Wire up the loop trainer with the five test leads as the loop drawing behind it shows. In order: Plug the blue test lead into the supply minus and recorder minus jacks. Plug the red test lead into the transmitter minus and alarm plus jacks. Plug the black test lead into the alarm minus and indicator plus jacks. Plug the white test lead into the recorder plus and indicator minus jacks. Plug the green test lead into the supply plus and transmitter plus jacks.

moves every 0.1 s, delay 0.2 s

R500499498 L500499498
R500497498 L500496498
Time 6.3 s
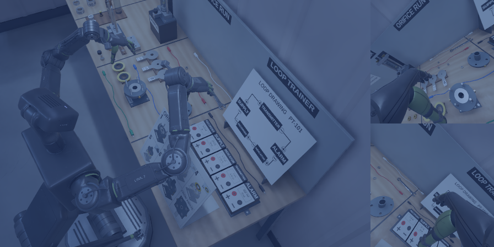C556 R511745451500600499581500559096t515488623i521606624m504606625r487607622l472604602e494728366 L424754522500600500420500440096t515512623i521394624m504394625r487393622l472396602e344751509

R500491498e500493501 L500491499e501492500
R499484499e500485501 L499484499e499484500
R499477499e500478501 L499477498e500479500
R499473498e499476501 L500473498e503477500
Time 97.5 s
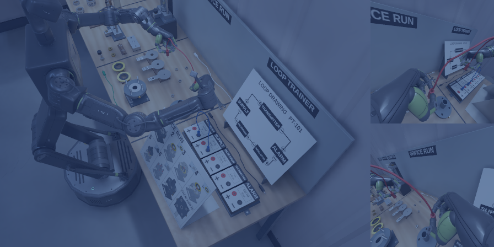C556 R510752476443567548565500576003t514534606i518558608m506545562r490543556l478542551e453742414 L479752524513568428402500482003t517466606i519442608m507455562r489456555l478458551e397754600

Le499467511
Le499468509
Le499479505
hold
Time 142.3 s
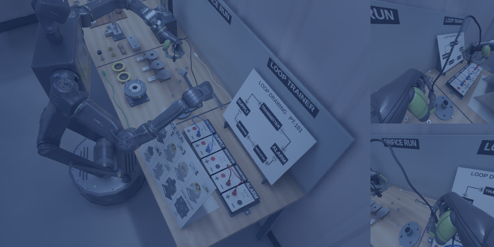C556 R512754466466580550584501555002t517535605i518558607m507545562r490543555l478542551e447747400 L488755517503573432400499495003t517466606i518443608m506455563r489457556l478458551e415733608

R497495489509498505500 L500497495497500499500
R498497494505499503500
R498498498502500501500e500497500
hold
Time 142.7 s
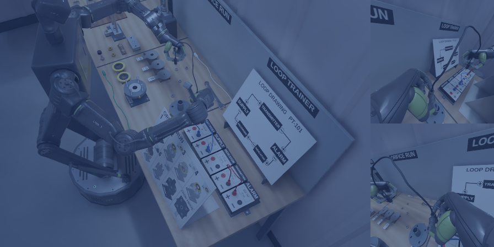C556 R511751460458567561582500557002t517535605i518558607m507545562r490543555l478542551e445749398 L489753511503568426400500496003t516466606i519443608m506455563r489457556l478458551e417735605

hold
hold
R499498501
hold
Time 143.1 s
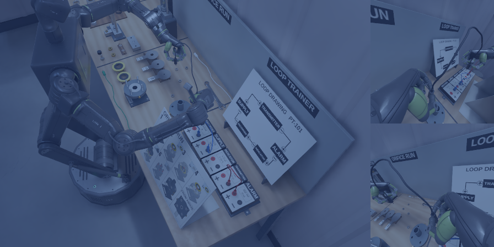C556 R511751459457566562582500557002t517535605i518558607m507545562r490543555l478542551e445749398 L489753512503568426400500496003t516466606i519443608m506455563r489457556l478458551e417735606

hold
hold
Rt500506498i502492495 L498499501
R498498502 L498499502
R498498503
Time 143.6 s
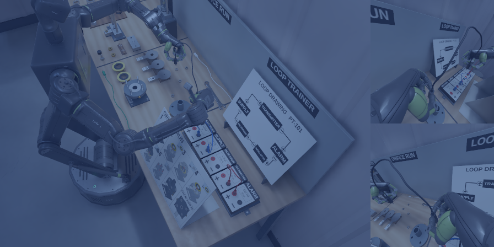C556 R511751459458566562582500557002t517535605i518558607m507545562r490543555l478542551e445748398 L489753512503568426400500496003t516466606i519443608m506455563r489457556l478458551e417735606

hold
hold
hold
R499499500
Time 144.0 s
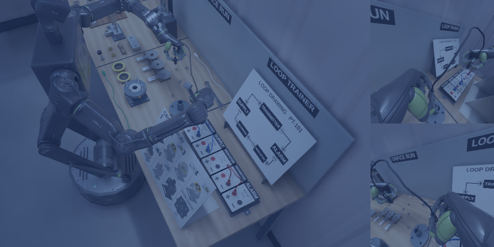C556 R511751460458566562582500557002t516535606i519558607m507545562r490543555l478542551e445749398 L489753512503568426400500496003t516466606i519443608m506455563r489457556l478458551e417735606

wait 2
B501499500
B503494500
B506486501
L500499498 B509478502
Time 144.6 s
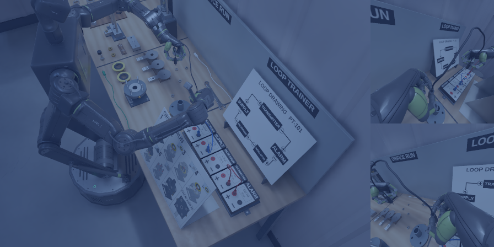C556 R511751460458566562582500557002t516535606i519558607m507545562r490543555l478542551e445749398 L489753512503567426400500496003t516466606i519443608m506455563r489457556l478458551e417735606

B513470502
B516463502
B519457502
B521452503
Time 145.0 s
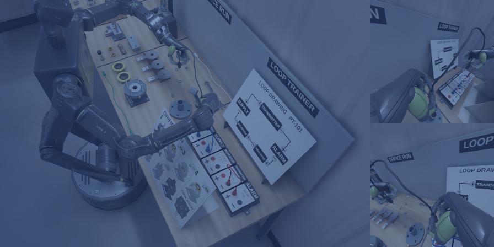C556 R518751451457567561582500557002t516535606i519558607m507545562r490543555l478542551e451748391 L495752503503567426400500495003t516466606i519443608m506455563r489457556l478458551e422735598

B523447503
B525443504
B526441504
Lt501495497i501509494 B527439504
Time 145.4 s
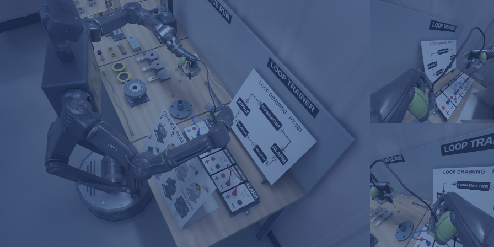C556 R531751433457567561581500558002t516535606i519558607m507545562r490543555l478542551e464748373 L508753485504567426400500495003t516466606i519443608m506455563r489457556l478458551e433735580

B527438503
B528437503
B527439503
B526442504
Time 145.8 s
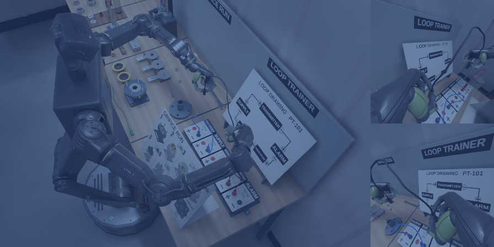C556 R548751410456566561581500559002t516535606i519558607m507545562r490543555l478542551e481749350 L524753461505568426400500493003t516466606i518443608m506455563r489457556l478458551e448735556

B524445504
B522449503
B520454502
B518459502
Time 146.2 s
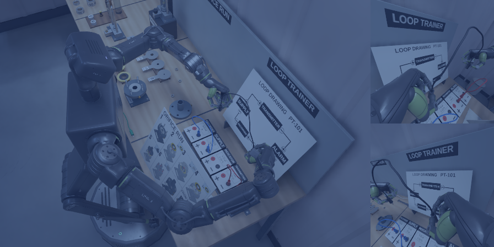C556 R564751389455566560580500560002t516535606i519558607m507545562r490543555l478542551e498749327 L540753440506568427400500492003t516466606i518443608m506455563r489457556l478458551e462735534

B515466503
B512473502
B509480501
B505488501
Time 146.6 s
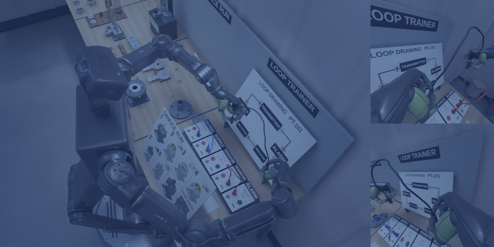C556 R575751375455566560580500560002t516535606i519558607m507545562r490543555l478542551e510749312 L550753426506568427400500492003t516466606i518443608m506455563r489457556l478458551e473735518

R497498502
hold
hold
hold
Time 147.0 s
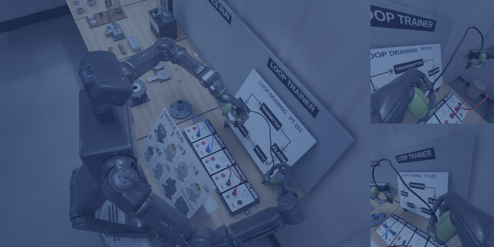C556 R577751371455566560580500561002t516535606i519558607m507545562r490543555l478542551e514749307 L553753422506568427400500491003t516466606i518443608m506455563r489457556l478458551e476735513

hold
hold
hold
hold
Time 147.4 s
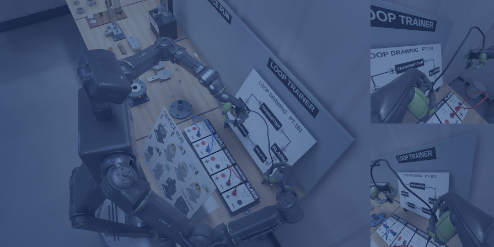C556 R577751372455566560580500561002t516535606i519558607m507545562r490543555l478542551e513749307 L553753423506568427400500491003t516466606i518443608m506455563r489457556l478458551e476735513

hold
hold
hold
hold
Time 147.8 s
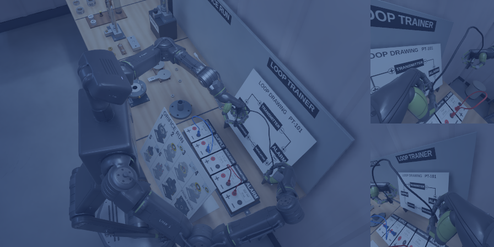C556 R577751372455566560580500561002t516535606i519558607m507545562r490543555l478542551e513749307 L553753423506568427400500491003t516466606i518443608m506455563r489457556l478458551e476735513

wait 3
R497504500t500509497i501490494 L498504500t501492495i503512492
R496511499t500509496i501490493 L497511499500501500500t501491495
R495521498t501511496i502488493 L495523498500503500500i503513492
R493531497 L495532498500504500500
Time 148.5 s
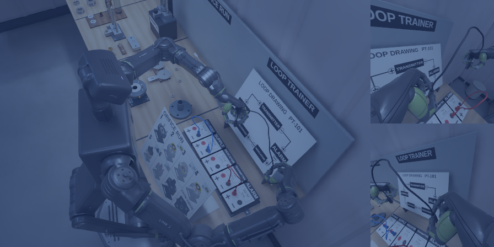C556 R577752372455566560580500561002t516534606i519558607m507545562r490543555l478542551e513749307 L553753423506568427400500491003t516466606i518443608m506455563r489457556l478458551e476735513

R491541496 L494542497500504500500
R490546495499501500500 L493547496499505499500
R490548495 L491548495499506499500e495520497
R490547495 L491546496500505500500e497516496
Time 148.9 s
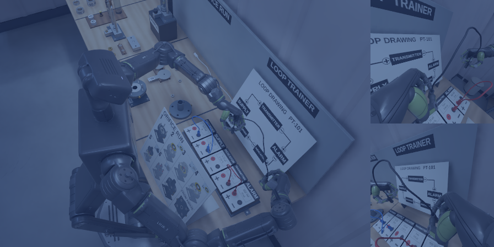C556 R574765370455566560580500561002t516535606i518558607m507545562r490543555l478542551e509756304 L551767422502568426400500496003t516466606i518443608m506455563r489457556l478458551e474742513

R487544495 L488541495500504500500t501488494i503515490
R484539495 L484534494500503500500t501491495i503513492
R480531495 L478526492
R477523495499500500500 L474518491
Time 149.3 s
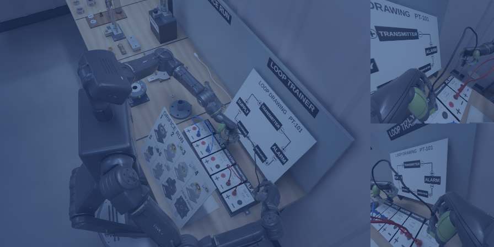C556 R570786368455566560580500560002t516535606i519558607m507545562r490543555l478542551e501764302 L547787419497567426400500504003t516466606i519443608m506455563r489457556l478458551e472751511

R477518495 L475513492t503488494i503513493
R480514496e484503488 L478510493
R485509497 L484506495
R491505499 L490504497
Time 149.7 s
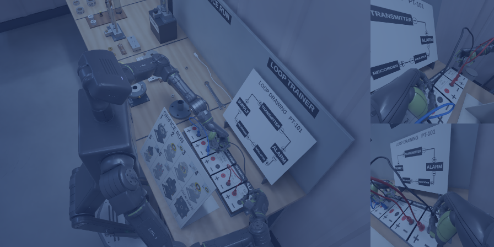C556 R561797365455567559580501560002t516535606i519558607m507545562r490543555l478542551e493769298 L537797415496568426400500506003t516466607i518443608m506455563r489457556l478458551e467759511

R495501500
hold
hold
L498499500
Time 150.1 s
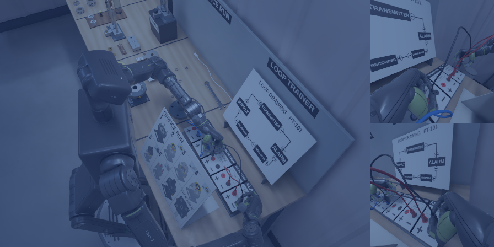C556 R557800364455567559580501560002t516535606i519558607m507545562r490543555l478542551e489770295 L533799414496568426400500506003t517467607i518443608m506455563r489457556l478458551e464762511

hold
hold
R499500501501500501500 L499500500500500499500
R499502501502500501500 L499502500
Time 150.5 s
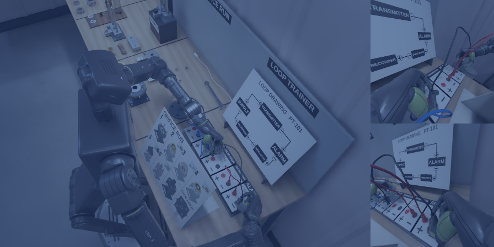C556 R557800364455567559580501560002t516535606i519558607m507545562r490543555l478542551e489770295 L533799414496568426400500506003t517467607i518443608m506455563r489457556l478458551e464762511

R499504502503500501500 L500505501501500498500
R499505502504500502500 L500506501502499498500
R499505501504499502500 L500506500502499498500
R499505501504499502500 L499506500502499498500
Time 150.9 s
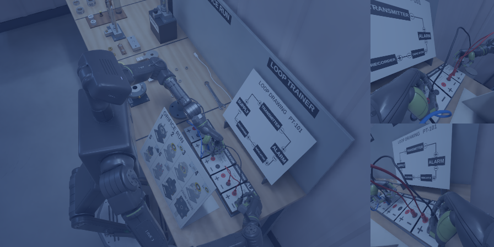C556 R557801365454564561580500560002t516535606i519558607m507545562r490543555l478542551e489771296 L533801414497568427400501506003t517467607i518443608m506455563r489457556l478458551e464763510

R499505501 L499507501
R498505501501500500500 L499505501501500499500
R498503501 L499503500
R499502501 L499503500
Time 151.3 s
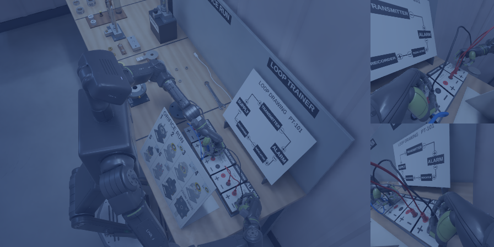C556 R557804365452560564580499561002t516535606i519558607m507545562r490543555l478542551e490773298 L533804414499570429400504505003t517467607i519443608m506455563r489457556l478458551e463766509

hold
hold
hold
R499500500t501512494i503487491 L498500500
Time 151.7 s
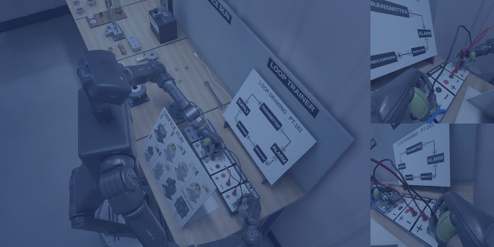C556 R557805365452559564579499561002t516535606i519558607m507545562r490543555l478542551e489773299 L533805414499571429400504505003t517467607i519443608m506455563r489457556l478458551e463766509

R498501500499500499500t501515492i503485489 L498501500
R498503500498500499500t502517491i504483488 L499503500500500501500t502486492i503514492
R498504500498500499500t502519489i504481486 L499505500t502483491i503517490
R498506500t502521487i504479484 L498506500t503481489i504519488
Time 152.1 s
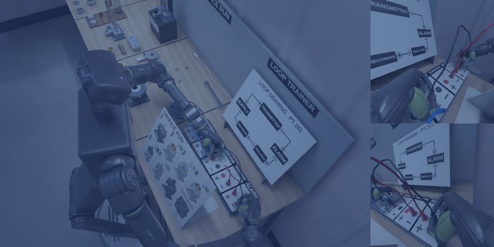C556 R557805365452560564579499561002t516535606i518558607m507545562r490543555l478542551e489773299 L533805414499571429400504505003t517467607i519443608m506455563r489457556l478458551e462767509

R498508499499499500500t503524485i505477482 L498506500t503479486i505521485
R498507500 L498506500t504476484i505523483
R498508499499500500500 L498508500t504474482i506525480
R498510498t503523486 L498510500i506525481
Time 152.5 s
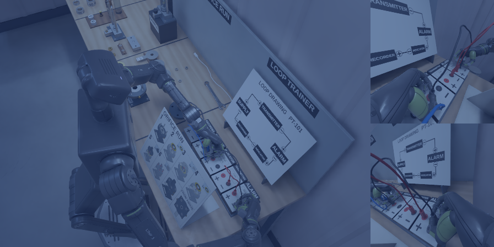C556 R556807365452561563579499561001t516535606i519558607m507545562r490543555l478542551e489774299 L533807414499571429400504505003t517466607i519443609m506455563r489457556l478458551e462767508

R498511498 L498511500
R498511498 L497510499
R497510499 L497510499
hold
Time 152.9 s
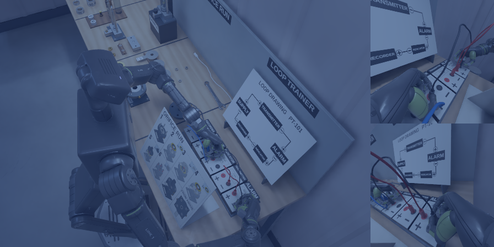C556 R556808365453562563579498561000t518536605i519558607m507545562r490543555l478542551e489774299 L533808414499570429400504505003t518466607i519443609m506455563r489457556l478458551e462768508

Rt501522488
R498508499
hold
hold
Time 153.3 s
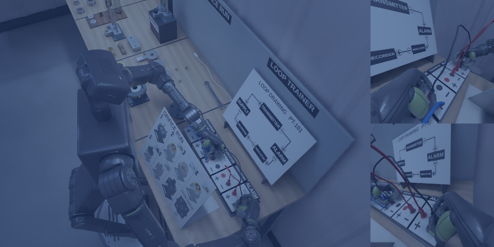C556 R556809365453562563579498561000t518536605i519558607m507545562r490543555l478542551e489774300 L533808414500570429400504505003t518466607i519443609m506455563r489457556l478458551e462768508

hold
Rt501521489i505478482
R498507499t500510496i502488493 L497509499t503478485i505522484m500501501r500500501
R498506499t500499500i500499500 L497508499t501489494i502509493m500501505r501503503l501500503
R498504499t500497500i500502500 L497505500t500504500i499493498m500501507r501502505l501502506e499500500
R498501500500500500500t499496500i499504500 L498503500500500500500t499508499i498488499m500502508r500502508l501502507e500498501
R499496501t498492500i498511500m500499503r500498502l500499502 L499499500t499511501i498487500m500501507
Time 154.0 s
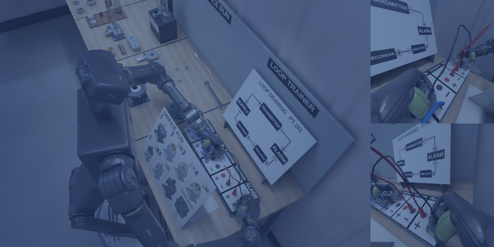C556 R556809365453562563579498561001t518535605i520558607m507545562r490543555l478542551e489774300 L533808414499571429400504505002t518466606i519443608m506456564r490458557l478459552e462768508

R499493502t499490502i498511500m500499506r500499503l500499503 L499494501t499510501i499492501r500500504l501501503
R499492501t500494501i499507500r500498507l501497504 L499493503t499507501i500498501r500500502
R500492499t500498501i499501500m500500506r500498506l501499505 L500492504i500501500l500500501
R502488496m500500506r500499502 L500488506t500499500r500500501
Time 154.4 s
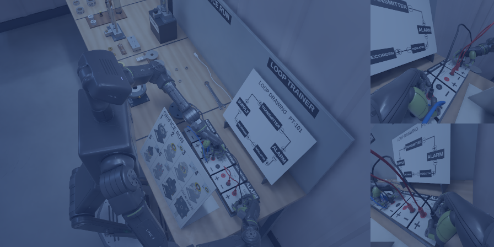C556 R556809365453562563579498561014t517527605i518568608m507544565r490542557l478541552e489774299 L533809414499571429400504505018t517476606i517430607m506457573r490460564l479461559e462767508

R505483495499500499500m500500505r500500502l500500503 L501483510t500497500i500501500
R509474495497500497500m500500503r500500502 L503477517502499500500
R512466497495500496500r500500504l500500502 L505472521503498501500
R514457499493500494500m500500501r500500502 L508467526505496502500t500498499
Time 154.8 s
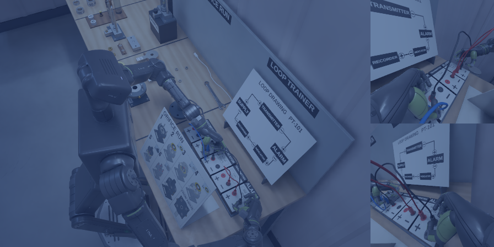C556 R558804364453562563579498561017t517525606i517569608m507544573r490541562l479540557e490772298 L534804416499571429400504505019t517478607i517430607m506457574r490460566l478461560e462764511

R516454503491499492500r500500502 L510466529506496502500t499505500i499493500
R516455505489499490500 L510468532508495503500t498513508i498483512
R515460507488500489500 L508473534510494504500t499519516i498473518
R513466510488500489500 L504478538512493504500t499525516i499475513
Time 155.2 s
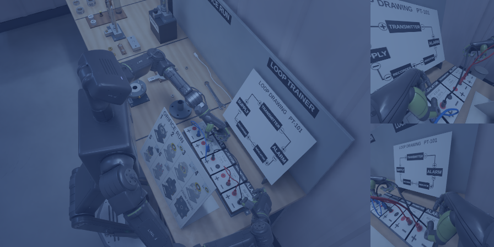C556 R565788363459572556579497561017t517525606i517569608m506544574r490540565l478540559e496765296 L537791427501575434400502500018t517476606i517429608m506457574r490460566l478461560e463753517

R510473512487500489500 L501485541513492504500t501520510e494477510
R508478513487499488500 L500489544514491505500t500513502e494477509
R508480514486499488500 L500491545515490506500t499505499
R508481514486500488500 L500493545515490506500
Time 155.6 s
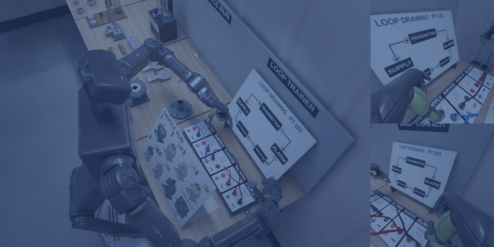C556 R572774366472587541578496562017t517525606i517569608m506544574r490540566l478540559e503757298 L540782444503585448401496489061t516504625i515400625m506457574r490460566l478461560e461742522

R508481514487500488500 L501496544514491505500t499501500
R508482514487499488500 L502501542514491505500
R508482514486499488500 L503508538514491505500
R508482513486500488500 L506515536513492504500
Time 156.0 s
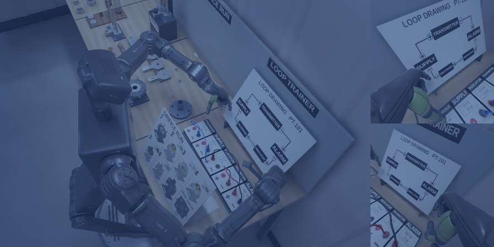C556 R576767371489597521577495564017t517525606i517569608m506544574r490540566l478540559e509751302 L540779464501594467404492473066t515508624i515399624m506457574r490460566l478461560e458735524

R508482513486500488500 L507520534512492504500
R508482514486500488500 L508523533512492504500
R508483513487499488500 L508523532512492504500e511503494
R507485512488499489500 L507521529511493504500e511502494
